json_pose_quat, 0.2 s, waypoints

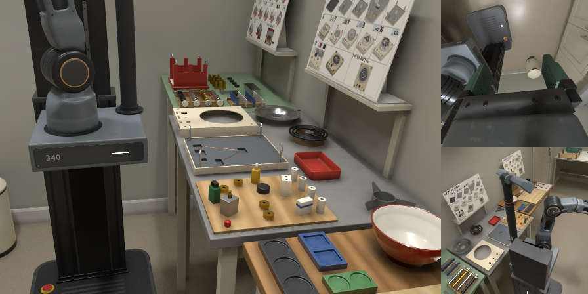R 201 -344 339, 0 0 -100, 0 -100 0, 94. Base. Camera 1199 92 501, -88 27 -40, 28 96 5
{"arm": {"position": [0.201, -0.344, 0.339], "rotation": [0.000, -1.000, 0.000, 0.000], "gripper": 0.094}, "base": [0.000, 0.000, 0.000]}

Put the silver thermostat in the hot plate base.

{"arm": {"position": [0.202, -0.344, 0.340]}, "base": [0.116, 0.000, 0.000]}
